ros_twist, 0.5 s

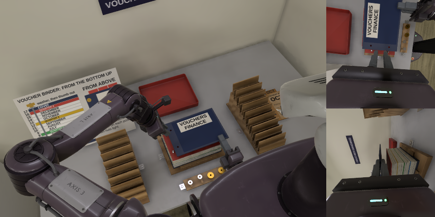R 420 -100 112, 100 1 0, 0 -1 -100, 3. L 486 100 201, 0 -41 -91, -100 0 0, 16. Base. Camera 6 198 1034, 56 -12 -82, -33 -94 -9

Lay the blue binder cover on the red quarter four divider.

right_twist: {linear: {x: -0.004, y: 0.043, z: -0.001}, angular: {x: -0.10, y: 0.01, z: 0.00}}
right_gripper: {position: 0.000}
left_twist: {linear: {x: -0.001, y: 0.000, z: 0.000}, angular: {x: 0.00, y: 0.00, z: 0.00}}
left_gripper: {position: 0.016}
cmd_vel: {linear: {x: 0.000, y: 0.000}, angular: {z: 0.000}}
